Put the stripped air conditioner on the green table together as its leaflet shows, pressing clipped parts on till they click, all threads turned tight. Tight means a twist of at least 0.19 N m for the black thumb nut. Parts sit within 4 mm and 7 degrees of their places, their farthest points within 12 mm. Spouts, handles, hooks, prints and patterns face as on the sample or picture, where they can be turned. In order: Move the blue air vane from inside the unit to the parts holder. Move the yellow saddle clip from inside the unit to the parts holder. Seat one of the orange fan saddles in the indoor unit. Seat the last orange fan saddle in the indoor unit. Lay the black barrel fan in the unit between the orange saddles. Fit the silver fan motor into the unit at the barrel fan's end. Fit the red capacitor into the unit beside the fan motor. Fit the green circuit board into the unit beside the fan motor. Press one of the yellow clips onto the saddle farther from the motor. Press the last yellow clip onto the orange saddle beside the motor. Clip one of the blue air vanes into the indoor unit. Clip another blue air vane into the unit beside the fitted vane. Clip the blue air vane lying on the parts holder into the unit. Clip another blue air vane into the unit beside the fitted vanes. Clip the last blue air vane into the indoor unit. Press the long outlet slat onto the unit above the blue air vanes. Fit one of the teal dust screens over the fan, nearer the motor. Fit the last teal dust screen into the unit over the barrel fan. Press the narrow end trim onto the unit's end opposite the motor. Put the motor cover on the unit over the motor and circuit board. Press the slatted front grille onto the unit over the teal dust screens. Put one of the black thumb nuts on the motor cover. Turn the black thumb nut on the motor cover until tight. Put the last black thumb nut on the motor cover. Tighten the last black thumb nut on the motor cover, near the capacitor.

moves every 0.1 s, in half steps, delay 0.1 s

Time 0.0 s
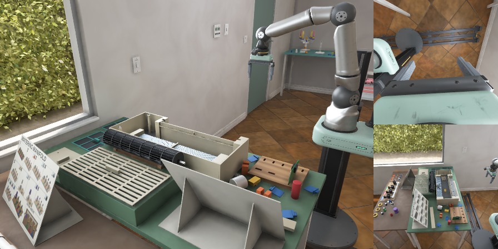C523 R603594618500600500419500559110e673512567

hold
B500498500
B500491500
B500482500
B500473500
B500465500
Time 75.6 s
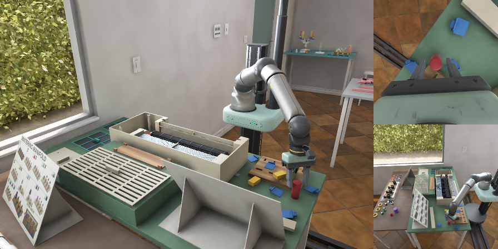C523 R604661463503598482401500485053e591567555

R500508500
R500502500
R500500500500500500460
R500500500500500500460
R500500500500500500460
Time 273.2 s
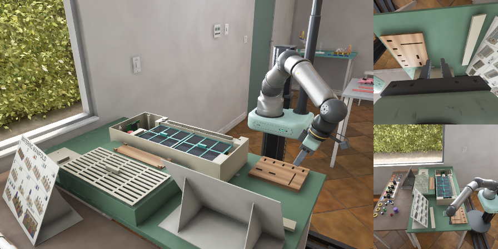C523 R606633458471593520442500418024e618556531

B500551500
B500546500
B500540500
B501533501
B501526501
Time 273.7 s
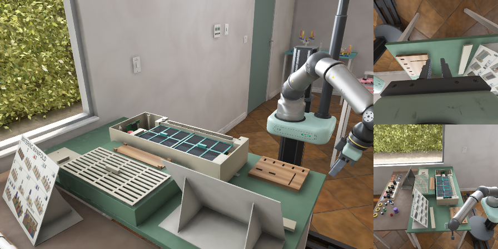C523 R627633442471593521443500418024e638556517

B500519500
B500511500
B500504500
hold
hold
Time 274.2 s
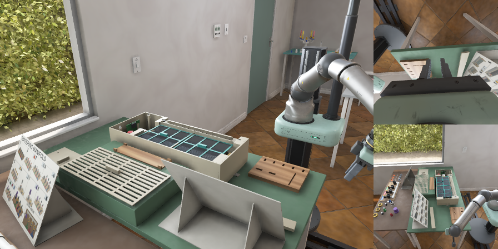C523 R633633438471593520443500418024e643556513

hold
hold
R488506500498500498507
R472512501498498496524
R446520500494498492500
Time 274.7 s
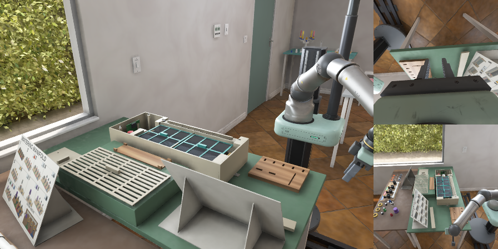C523 R629635438472594520443500418048e641556514

R428530499492498488513
R412536501493496486500
R406540501491496484500
R404540500489496484500
R402540500489496486500
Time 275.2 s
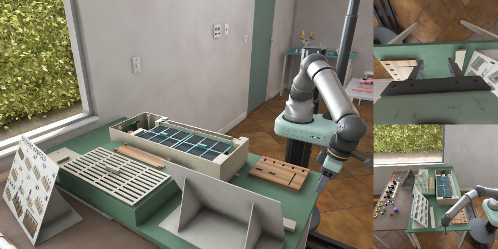C523 R606644438485598511446501416061e623558517

R402540500491496486500
R402540500491496484503
R402538500491496486500
R402536502492498490500
R402532502494498494500
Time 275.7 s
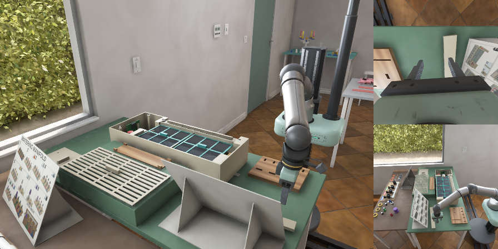C523 R578655439498600502449501414064e605570520

R404530502496498496500
R420524501
R442516502
R468508501
R486504499
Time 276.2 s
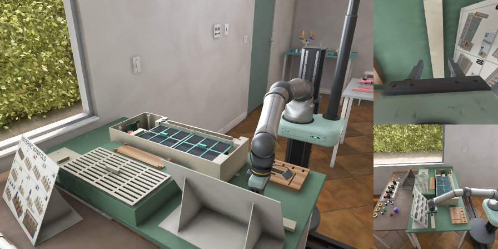C523 R559661439500600500450500414064e599586519

hold
hold
hold
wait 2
R500510500
R500522500
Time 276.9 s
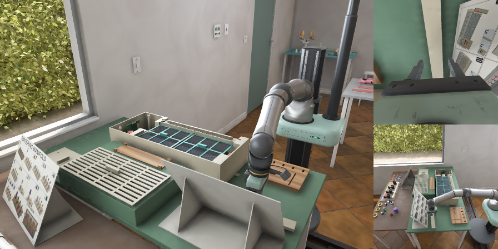C523 R558661439500600500450500414064e599587518

R500536500
R500544500498500500500
R500538500
R498522500
R500510500
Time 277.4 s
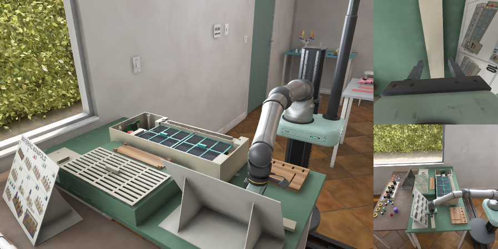C523 R558670439500600500450500414064e598591518

R500504500
hold
R500500500500500500460
R500500500500500500460
R500500500500500500460
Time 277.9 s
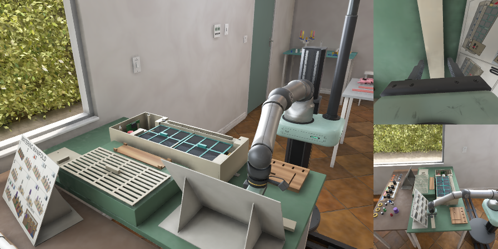C523 R558671439500600499450499414040e598591518

R500500500500500500490
R500500500500500500490
R500500500500500500490
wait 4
R500488500
R500472500500502500500
R502446502500508500500
R502424504500514500500
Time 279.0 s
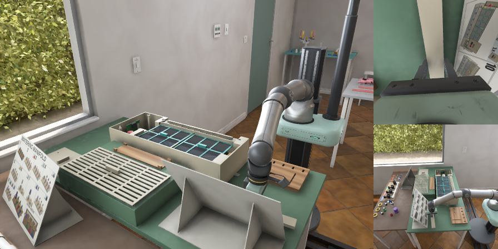C523 R559665439500600499447499415040e598587519

R504408510500528500500
R503402516500544498500
R503402530500554498500
R496414546502558500500
R485442568502560500500
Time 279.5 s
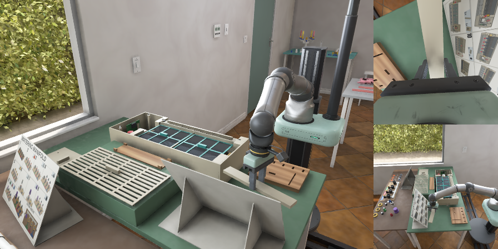C523 R559640446500600500417500445040e600566526

R477472585500560498500
R476484599500558498500
R480486601500556500500e499426570
R484488601502554500500
R484490603502554498500
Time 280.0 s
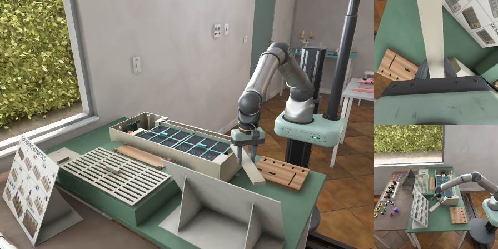C523 R553634473500600500400500498040e599544544

R486494602500554498500
R484498601500552500500
R484504599502550500500
R487510594502548500500
R489512576500540500500
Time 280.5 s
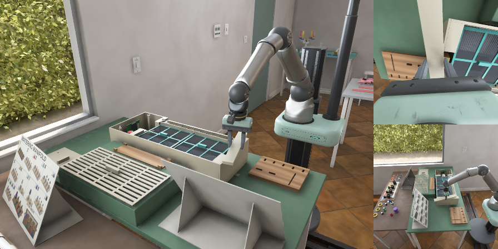C523 R549635501500600500412500547040e604532558

R490510554500528500500
R495504530500516500500
R498502512
hold
R500500500502500500500
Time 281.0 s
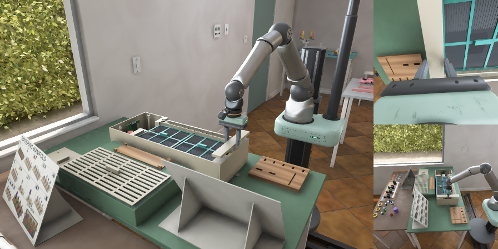C523 R548637509500600499419500559040e605530561

hold
hold
hold
R500510498
R498520498
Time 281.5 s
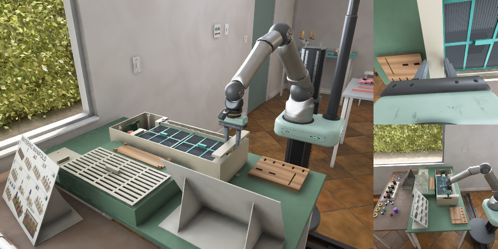C523 R548638509500600500419500559040e604530560

R498524498
R500522500
R500518500
R500518500
R500520500
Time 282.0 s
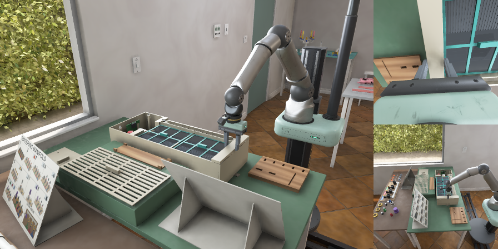C523 R548642509500600500419500559040e603532559

R500526500
R500526500500498498500
hold
hold
R500510500
R500496500
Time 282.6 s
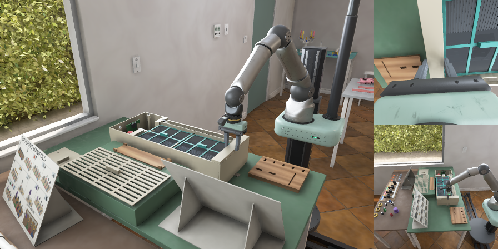C523 R548642508500600500419500559040e603532559

R500494500
R500492500
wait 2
R500496500498500498513
R500498500
R500500500500498498500
R500504500
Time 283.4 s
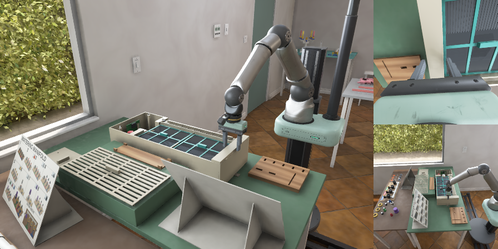C523 R548642508500600499419500559053e603532559

hold
hold
hold
hold
R500490500
R500476500
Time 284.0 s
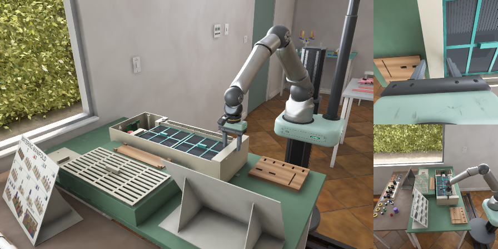C523 R548642508500600500419501558053e603532559

R500458502
R500446500
R500454500
R500470500
R500488500
